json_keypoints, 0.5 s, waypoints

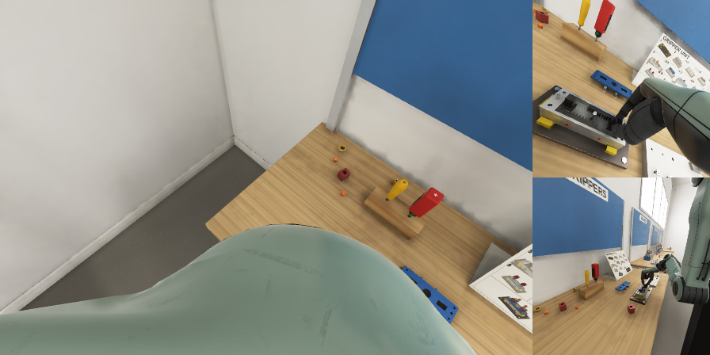R 137 -377 72, 14 -1 -99, 81 -58 12, 2, tips 20 39 148, 22 66 150, 8 54 76, -13 51 68. Base. Camera 95 16 887, 49 12 -86, 24 -97 0
{"arm": {"points": [120.8, -376.0, 190.5, 128.1, -370.8, 70.3, 146.1, -383.7, 72.9], "thumb": [19.9, 38.6, 148.3], "index": [21.9, 66.1, 150.3], "middle": [8.3, 54.0, 75.7], "ring": [-13.3, 51.5, 67.8]}, "base": [0.0, 0.0, 0.000]}

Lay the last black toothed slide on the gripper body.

{"arm": {"points": [120.8, -376.3, 190.6, 123.7, -368.0, 69.8, 150.6, -387.2, 73.7], "thumb": [19.8, 30.3, 147.7], "index": [20.9, 76.8, 149.5], "middle": [8.3, 52.9, 78.7], "ring": [-13.3, 50.5, 70.8]}}
